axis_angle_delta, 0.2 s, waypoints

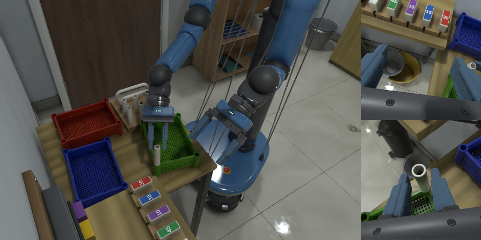R 568 282 893, 33 70 -63, 90 -43 0, 31. L 491 427 1015, 75 17 -64, 22 -97 0, 94. Base. Camera 790 786 1582, -35 -60 -72, -89 45 6

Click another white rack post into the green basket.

right position: -0.5 -1.3 0.9; rotation: 0.70 -0.36 0.61 0.1
left position: 0.0 -0.1 0.0; rotation: 0.81 -0.56 0.18 0.1
base: 0.0 0.0 0.0
